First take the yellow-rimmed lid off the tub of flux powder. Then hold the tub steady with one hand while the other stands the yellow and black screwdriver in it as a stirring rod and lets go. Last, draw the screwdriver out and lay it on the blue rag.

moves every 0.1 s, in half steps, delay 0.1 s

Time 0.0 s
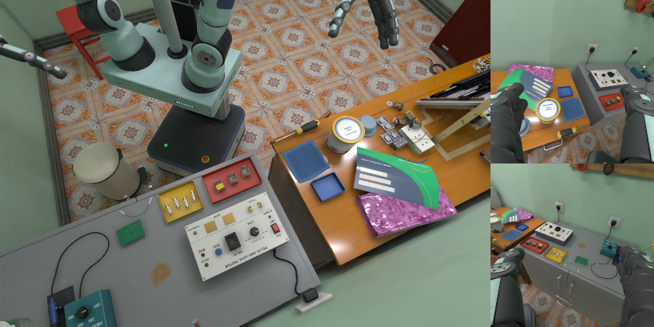C566 R373622350566542438432497427152t500408677i515590678m485590678e337566478 L583622397496551414405472487152t500592677i515409678m485409678e505565427

hold
R500504500 L500504500
R500514500e500514500 L500512500e500514500
R500526500e500528500 L500526500e500528500
R500538500e500540500 L500538500e500540500
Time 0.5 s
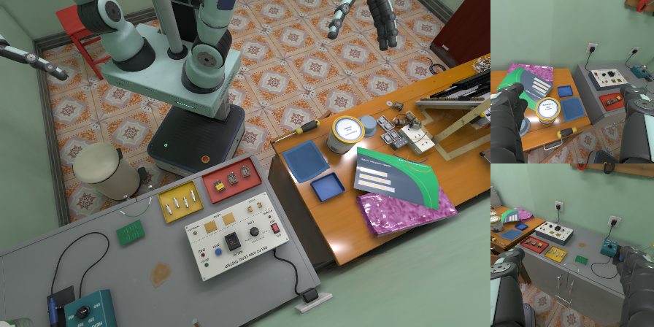C566 R373625350566543438432497427152t500408677i515590678m485590678e337569477 L583626397496551414405472487152t500592677i515409678m485409678e505567427

R500546500e500542498 L500548500e502542500
R500552500e500542498 L500552500e502544500
R498546500e500542498 L500546500e500542500
R500542500e500542500 L500542500e500542500
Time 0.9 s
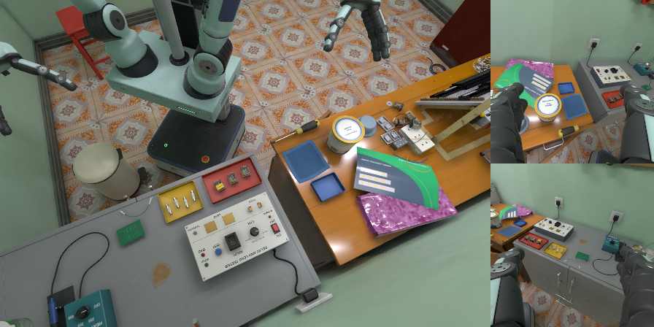C566 R373636350566542438432497427152t500408677i515590678m485590678e337578477 L583636397496551414405472488152t500592677i515409678m485409678e506576427

R500540500e500542500 L500540500e500542500
R500540500e500542500 L500540500e500542500
R500542500e500542500 L500540500e500542500
R500544500e500542500 L500544500e500542500
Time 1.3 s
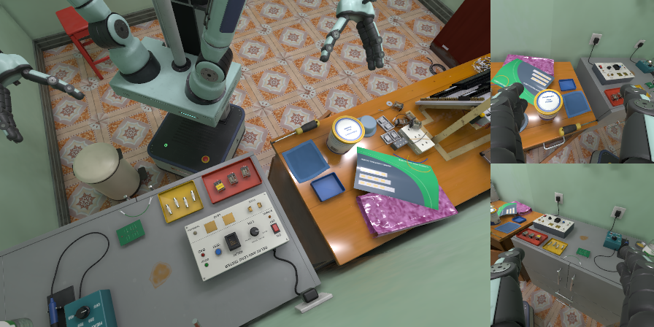C566 R373645350566542438432497427152t500408677i515590678m485590678e337587477 L583645397496551414405472488152t500592677i515409678m485409678e506585427

R500542500e500542500 L500542500e500542500
R500540500e500542502 L500540500e500542500
R500540500e500542502 L498540500e498542500
R500540500e500542502 L498540500e498542500
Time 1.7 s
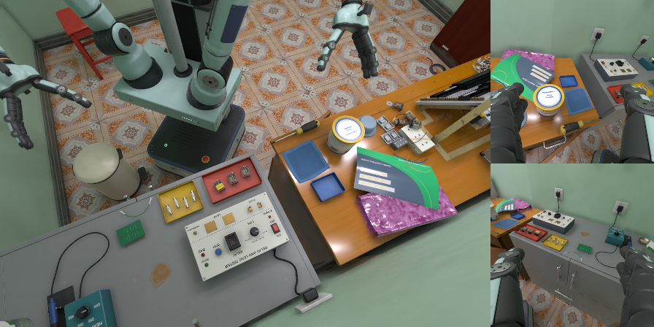C566 R373654350566542438432497427152t500408677i515590678m485590678e337596477 L583654397496551414405472487152t500592677i515409678m485409678e506595427

R500536500e500542502 L500538500e498542500
R500528500e502540504 L500528500e498540500
R500516500e500524504 L500514500e498524500
hold
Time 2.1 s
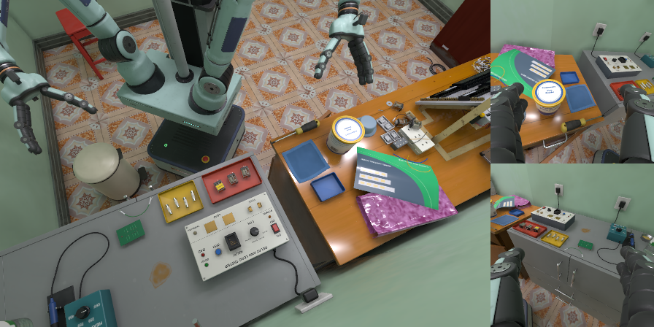C566 R373660350566542438432497427152t500408677i515590678m485590678e337604478 L583660397496551414405472487152t500592677i515409678m485409678e505602427

hold
hold
hold
R504502502 L502502500
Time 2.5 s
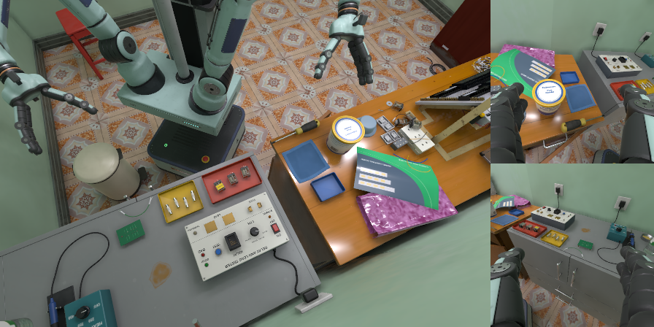C566 R373660350566542438432497427152t500408677i515590678m485590678e337604477 L583660397496551414405472487152t500592677i515409678m485409678e505602427

R524506504500498502500t500504500i500497500m500497500 L506506499509498505500t500496500i500504500m500504500
R551512507500496504500t500507500i500493500m500493500 L512508499517498510500t500495500i500505500m500505500
R575520511501494506500t500510500i500490500m500490500 L518512498524498516500t500495500i500505500m500505500
R592526513503492508500t500510500i500490500m500490500 L522516498528496519500t500496500i500504500m500504500
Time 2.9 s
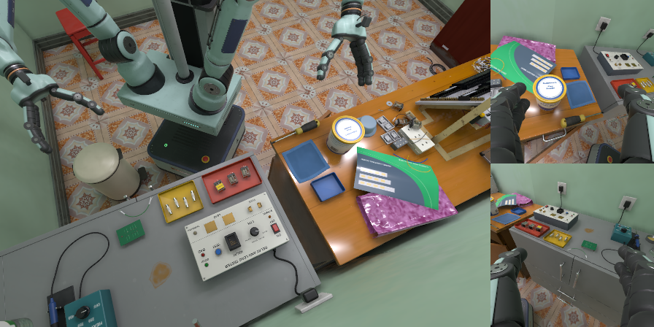C566 R383662351566544439434495425145t500416677i515583679m485583679e338603478 L585662397493559420407466483150t500587677i515415678m485415678e507603426

R602528515503490508500t500509500i500491500m500491500 L524518498530496521500t500496500i500505500m500505500
R606528516503490508500i500496500m500496500 L526518496532496523500t500497500
R606528518501490508500t500499499i500497499m500497499 L526518496532496523500t500498501
R606528516501490508500t500499499 L526520498532494521500t500488503i500509502m500509502
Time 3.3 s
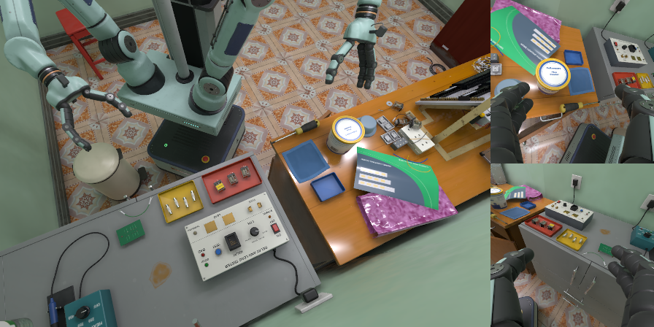C566 R405668355567549445440493420129t500424677i515575678m485575678e340603475 L590666397484574435415456471141t500583677i515420678m485420678e515606423

R604528516501490508500t500501500 L524518494532494519500t500499500i500500499m500500499
R604528516503492508500t500506501i500495501m500495501 L523516488534492517500t500496501i500505501m500505501
R604528516503492508500t500502500i500500501m500500501 L522516482534486515500t500505498i500496499m500496499
R604528516501490508500i500501500m500501500 L520512474533482509500
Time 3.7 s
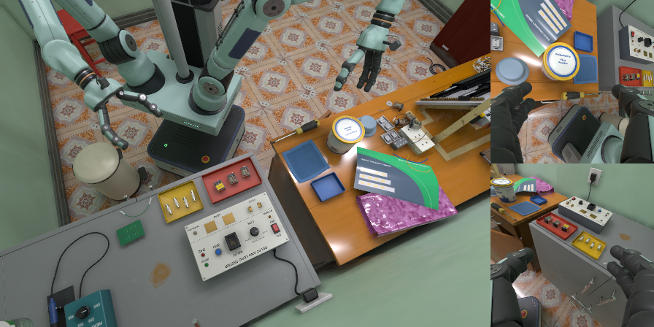C566 R427675359568554450446490416123t500426677i515571679m485571679e343602466 L595670395477585453424454455133t500579678i515423679m485423679e523610420

R604526516501490506500 L515508466530476501500i500496499m500496499
R604526514501492506500 L510504461526472494500
R604526516502492504500 L504498457523472488500
R606524516502492502500 L502498456521472484500
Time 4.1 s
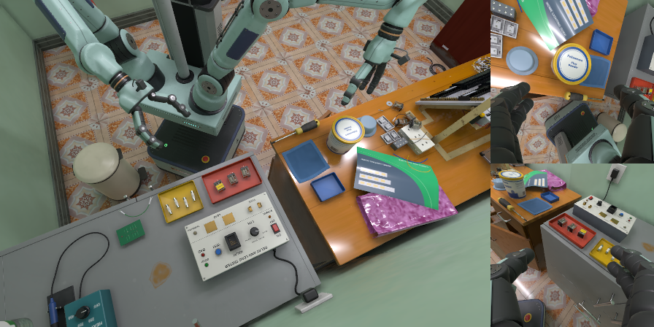C566 R450681363568558455452489413126t500425677i515574678m485574678e350602455 L598671388486594468434467433139t500581677i515420678m485420678e519608419

R606524516500492500500 L500496454518470482500
R606522516500492500500 L500498454518470480500
R604522514500492498500 L494508456518470480500
R606520514500492496500 L488522461516472480500
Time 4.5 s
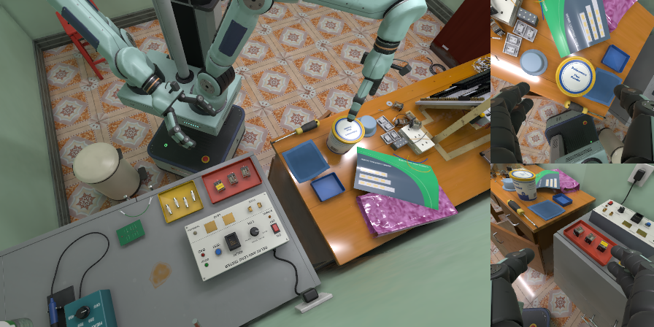C566 R473686367571558460458489410126t500425677i515574678m485574678e361603442 L598672378504598480447486417140t500582677i515420678m485420678e511605421

R604522514500492496500 L485534469514476483500
R606520516499494494500 L482542478513478485500
R608518514501494492500 L480546482509482489500
R606518512501494490500 L481540488507486491500
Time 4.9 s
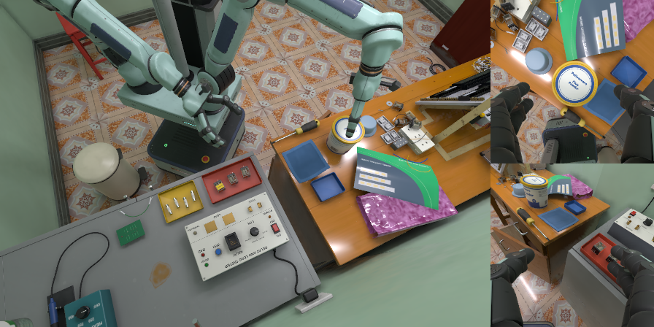C566 R496691370575556464462491408126t500425677i515574678m485574678e373608428 L595680373518598492460499408140t500582677i515420678m485420678e507603423

R606518514499494490500 L489524495
R606518514499494490500 L496510498502498498500
R606518514499494490500
R604518512499494490500
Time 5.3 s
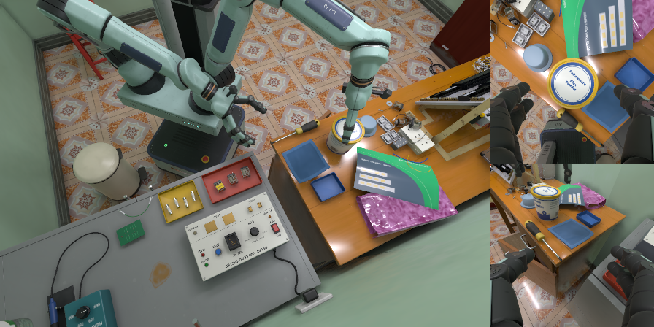C566 R519695374579551467465493406126t500425677i515574678m485574678e387618415 L594684372520598494463502407140t500582677i515420678m485420678e506602424

R606518512501494488500
R606518512501494488500
R606518512499494488500
R606518512499494488500
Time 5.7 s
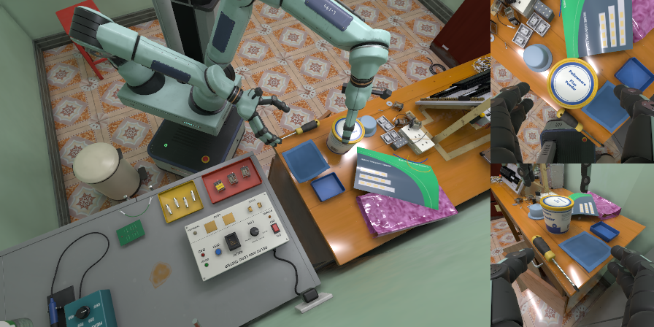C566 R542699378584546471469496405126t500425677i515574678m485574678e403630406 L594684372520598494463502407140t500582677i515420678m485420678e506602424

R601520507499494488500e569576465
R597520501499492488500e565580468
R584522492501494488500e555580471
R573520489501494488500e548578473
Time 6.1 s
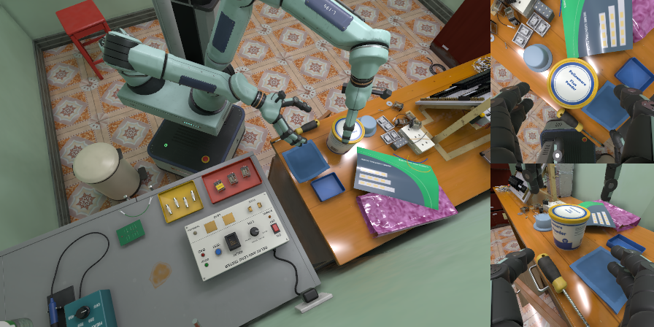C566 R562704379589540475474499403126t500425677i515574678m485574678e418645402 L594684372520598494463502407140t500582677i515420678m485420678e506602424

R559518486499494490500e536570477
R545514486499496492500
R523508490499498494500
hold
